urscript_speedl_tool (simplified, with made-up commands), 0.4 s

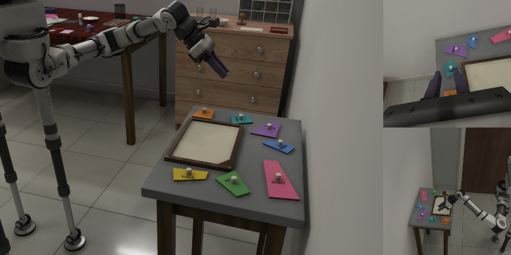R 110 343 1001, 69 71 -14, -20 0 -98, 28. Base. Camera 1262, 2 48 88, 100 -3 0

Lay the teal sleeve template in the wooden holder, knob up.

speedl(in_tool([-0.034, 0.011, 0.089, 0.23, 0.00, -0.24]), a=5)
rq_move(190)
set_base([0.000, 0.000, 0.000])
